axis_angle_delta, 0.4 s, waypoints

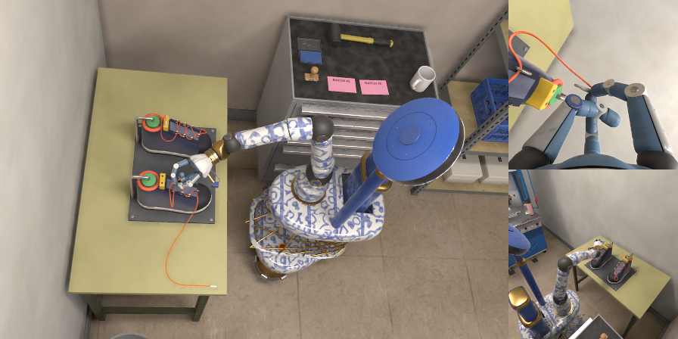R 641 179 268, 75 62 -23, 24 7 97, 14, tips 0 28 103, 8 1 135, -8 1 135. Base. Camera 627 930 1962, -14 -44 -89, -99 -2 17

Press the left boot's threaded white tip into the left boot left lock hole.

position: 4.4 -2.9 -1.5; rotation: 0.26 -0.96 0.05 15.9; gripper: 0.0; index: -1.0 -0.1 -0.6; middle: 1.1 -0.1 -0.7
base: 0.0 0.0 0.0
